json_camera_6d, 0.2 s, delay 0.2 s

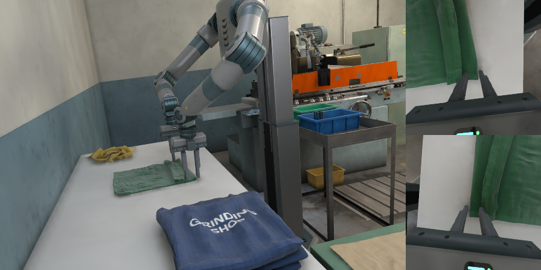R -114 112 1509, 14 98 13, -95 17 -25, 33. L -42 160 1275, 9 94 33, 96 -17 23, 34. Base. Camera 1287, -11 -97 -23
{"right": {"position": [-0.114, 0.112, 1.509], "rotation": [0.263, 0.087, -0.961, -0.955, 0.169, -0.245], "gripper": 0.033}, "left": {"position": [-0.042, 0.160, 1.275], "rotation": [-0.276, -0.293, 0.916, 0.957, -0.169, 0.234], "gripper": 0.034}, "base": [0.000, 0.000, 0.000]}

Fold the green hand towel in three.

{"right": {"position": [-0.114, 0.115, 1.509], "rotation": [0.271, 0.087, -0.959, -0.952, 0.171, -0.253], "gripper": 0.033}, "left": {"position": [-0.041, 0.165, 1.276], "rotation": [-0.275, -0.293, 0.916, 0.958, -0.167, 0.234], "gripper": 0.034}, "base": [0.000, 0.000, 0.000]}
